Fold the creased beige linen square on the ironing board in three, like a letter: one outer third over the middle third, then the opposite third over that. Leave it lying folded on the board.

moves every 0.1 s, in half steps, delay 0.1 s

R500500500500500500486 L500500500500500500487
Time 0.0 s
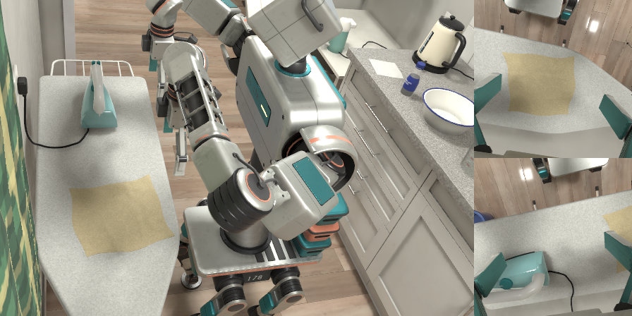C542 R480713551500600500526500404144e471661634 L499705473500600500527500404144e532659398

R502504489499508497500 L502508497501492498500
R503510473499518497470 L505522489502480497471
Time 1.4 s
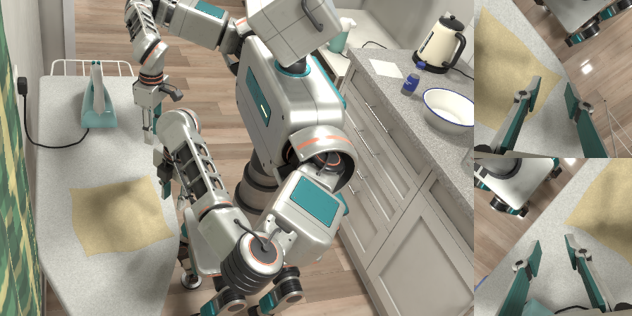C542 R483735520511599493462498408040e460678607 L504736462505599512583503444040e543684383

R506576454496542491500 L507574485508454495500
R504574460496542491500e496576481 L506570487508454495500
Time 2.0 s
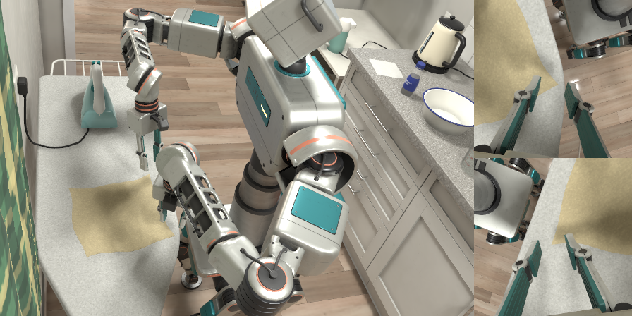C542 R484752510515598487433500426040e459695602 L506752459504598520598500479040e551696378

R499506497 L501506498
hold
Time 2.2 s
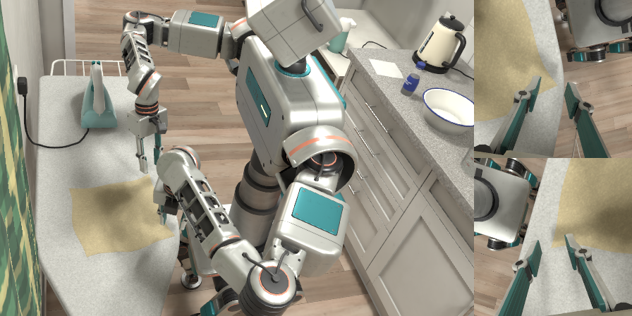C542 R484753510515598486429500429040e459697602 L506753459504598521599500484040e553698378

hold
hold
R499516502 L500516500
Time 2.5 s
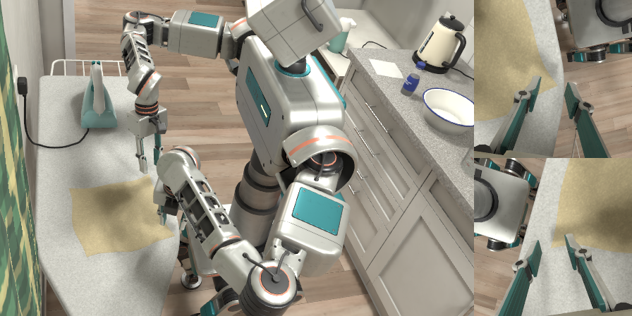C542 R484753510515598485429500430040e459697602 L506753459503598521599500484040e553698377

R499532502 L501532503
R500544504 L501544503
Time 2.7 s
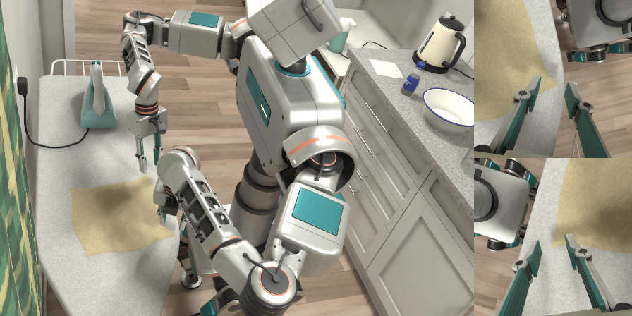C542 R484753510515598485429500430040e459697602 L506753459503598521599500484040e553698377

R499542502 L501544503
R499536502 L499536502
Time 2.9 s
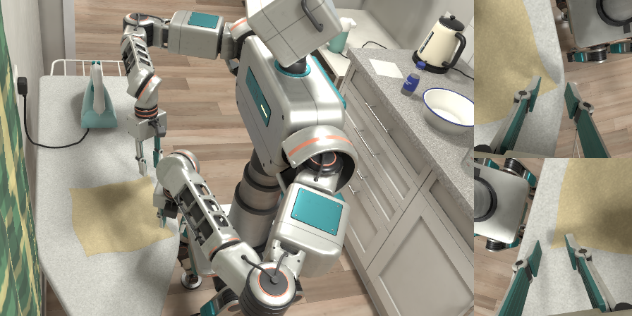C542 R484757510515598485429500430040e459699602 L506757459504598521599500484040e554700378

R500528500 L500530500
R500524500 L500524500
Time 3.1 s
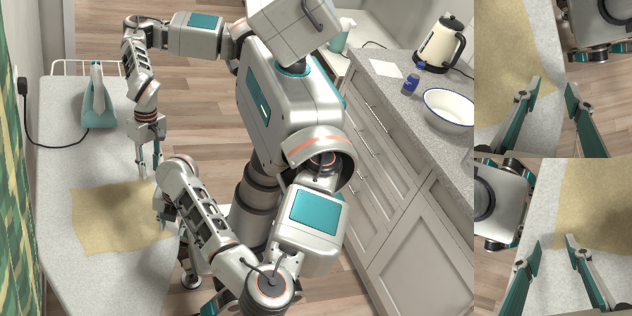C542 R484760510515598485429500429040e459701602 L506760459504598521599500484040e554702378

R500522500 L500520500
L500514500
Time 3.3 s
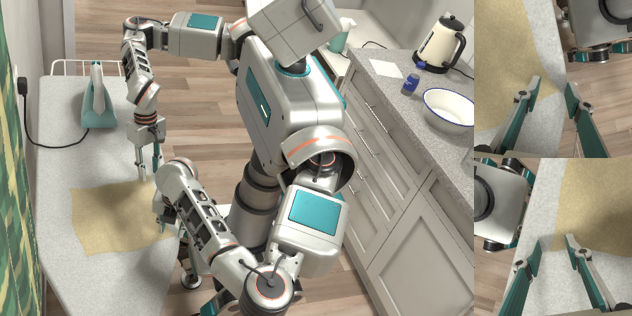C542 R484762510515598485429500429040e459702603 L506763459504598521599500484040e554703378

R502512501
hold
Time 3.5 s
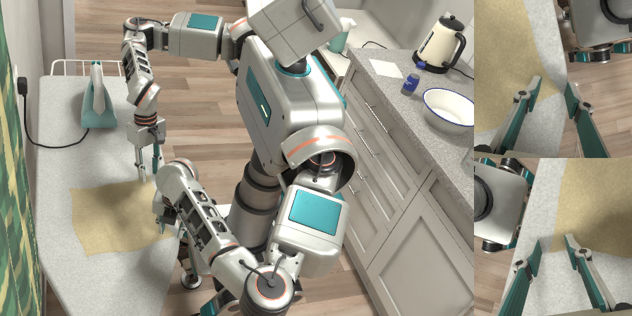C542 R484763510514598485429499430040e459703603 L506763459503598521599501484040e554703378

hold
R498510499501500498496 L497510501499500497495
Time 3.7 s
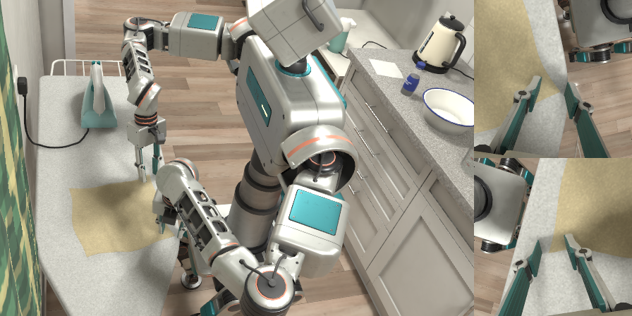C542 R484763510514598485429499430040e459703603 L506763459503598521599501484040e554703378

R494508494501500498487 L493508500499500497486
R491508492 L489510502
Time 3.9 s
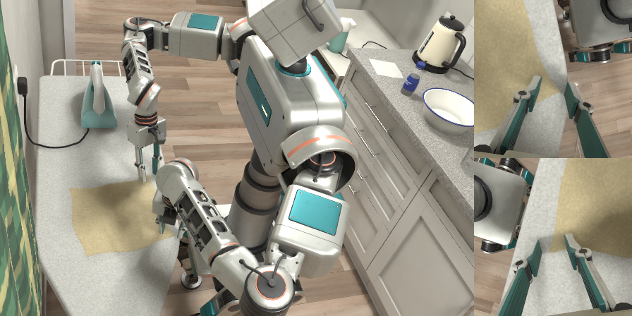C542 R484763510514598485429499430040e459703603 L506763459503598521599501484040e554703378

R494508491502500497490 L492508502499498497490
R494508491 L489510502
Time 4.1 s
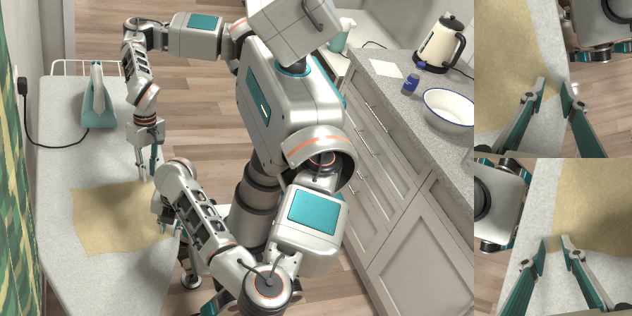C542 R483763509514598484429499429027e459703602 L505763459503598520599500484026e553703378

R494508491502500497491 L489510502501500498491
R492510490 L487510501
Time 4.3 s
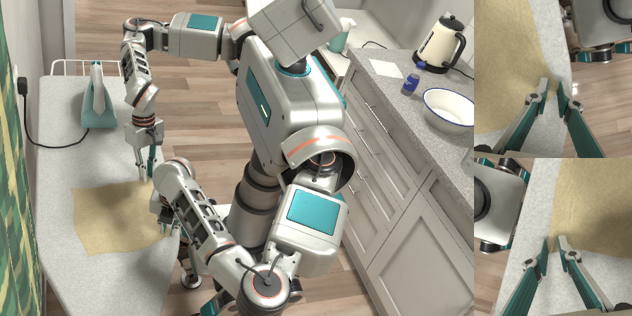C542 R482763509514598485429499430018e459703602 L504763460503598520599500485016e552703379

R492510490501500498495 L489510502501500498495
R493508493
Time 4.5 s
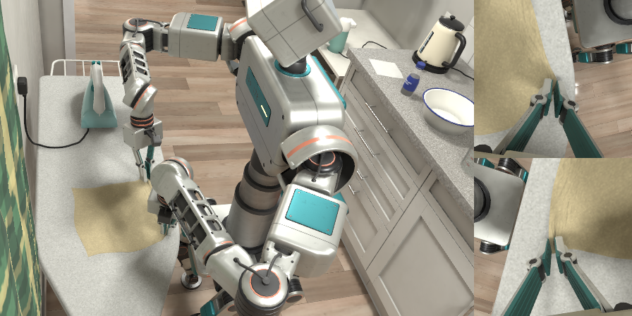C542 R482763508515598485429500430008e459703601 L503763460503598521599501484005e551703379

R494506494 L492508502
L493506500
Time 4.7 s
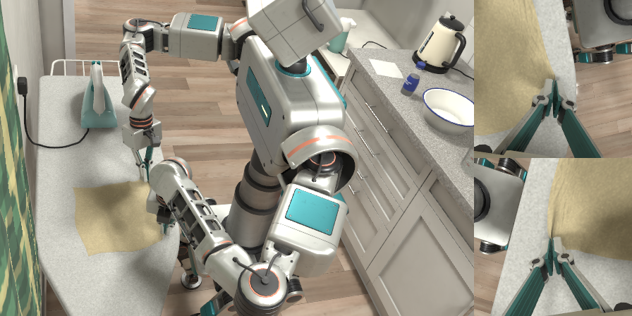C542 R481763507515598485429500430002e459703600 L502763460503598521599500484001e551703379

R495502497 L493502500
R493486496500502500500 L492486497500496500500
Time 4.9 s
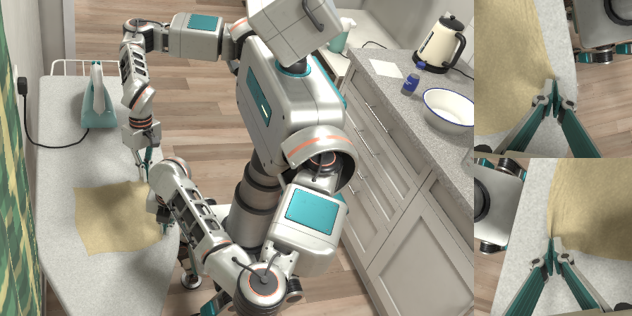C542 R481763507515598485429500430002e459703600 L502763460503598521599500485001e550703379

R490468494500506500500 L489468495500490500500
R480452490500510500500 L483452494500482500500
